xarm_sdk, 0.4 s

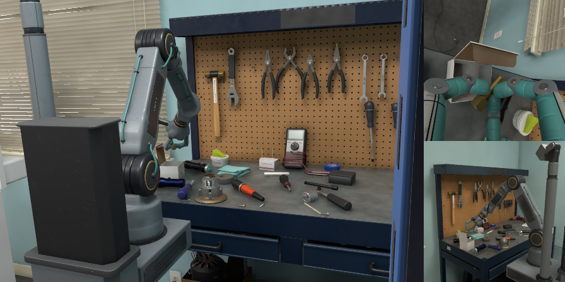R 599 162 143, 41 55 -73, 91 -26 32, 6, tips 0 -15 132, 7 4 130, -10 5 133. Camera -842 -600 498, 91 37 -21, 37 -93 -5
arm.set_servo_cartesian([599.1, 161.9, 142.5, 156.3, -37.3, 88.9])
arm.set_gripper_position(38)
arm.move_thumb(0.0, -14.9, 132.0)
arm.move_index(6.7, 3.6, 130.5)
arm.move_middle(-9.7, 5.1, 132.6)

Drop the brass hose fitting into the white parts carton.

arm.set_servo_cartesian([598.5, 162.3, 114.5, 155.1, -37.3, 89.7])
arm.set_gripper_position(0)
arm.move_thumb(0.0, -10.9, 130.1)
arm.move_index(4.6, 1.6, 129.5)
arm.move_middle(-5.7, 1.1, 129.5)
